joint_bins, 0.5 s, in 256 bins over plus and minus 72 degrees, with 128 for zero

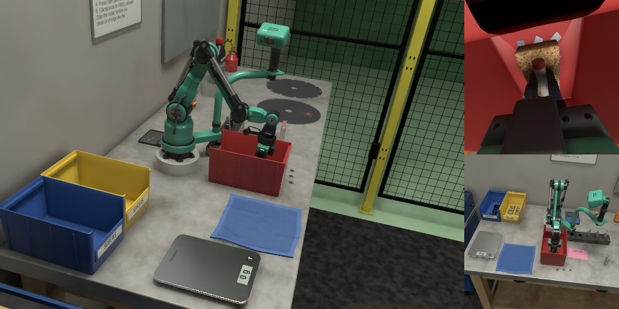R joints -48 22 144 0 98 3, 177 200 931, -10 -10 -99, 71 -70 0, 15. Camera 1120 -511 1595, -74 48 -47, 50 86 10

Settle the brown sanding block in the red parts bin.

128 129 129 128 128 128 92
